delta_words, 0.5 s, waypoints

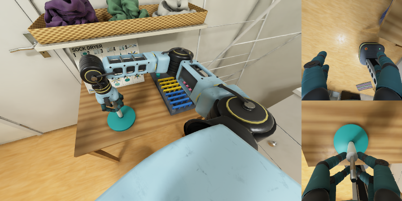R -172 413 260, 2 100 3, 95 -3 30, 19, tips 19 -17 130, 19 18 131, -19 6 127, -19 -5 127. L -482 335 -68, 0 100 0, 79 0 62, 112, tips 19 66 131, 19 -66 131, -19 -66 131, -19 66 131. Base. Head -38 54. Camera 571, 0 81 59, 100 0 0

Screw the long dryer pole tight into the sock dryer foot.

R left 19 down 1 away 7 tipaway 1 cw 67 close 15t500516494i500475489m500489494r500512494 L right 1 up 1 tipaway 0 B500500500
